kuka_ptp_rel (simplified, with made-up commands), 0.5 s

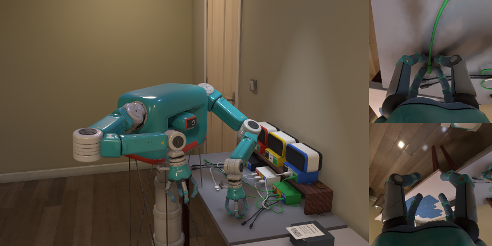R joints 43 84 -45 135 78 -81 11, 348 -332 215, 16 2 -99, 62 78 12, 55, tips 0 -34 123, 34 0 123, 0 34 123, -34 0 123. L joints 62 12 -83 81 56 -75 22, 401 -10 14, 12 -3 -99, -46 88 -8, 26, tips 0 18 123, 19 0 123, 0 -21 124, -20 0 123. Torso joints 508. Base. Camera 1029 -1261 816, -56 78 -27, 81 58 -1

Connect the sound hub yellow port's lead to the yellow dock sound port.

R: PTP_REL {A1 -0.03, A2 0.05, A3 0.01, A4 0.06, A5 -0.01, A6 0.03, A7 0.03}
L: PTP_REL {A1 0.21, A2 -0.22, A3 0.36, A4 -0.29, A5 0.76, A6 -0.51, A7 -0.40}
L: GRIP(25.6)
L: SET_thumb({thumb_x 0.0, thumb_y -0.9, thumb_z 1.1})
L: SET_middle({middle_x 0.0, middle_y 0.9, middle_z -0.3})
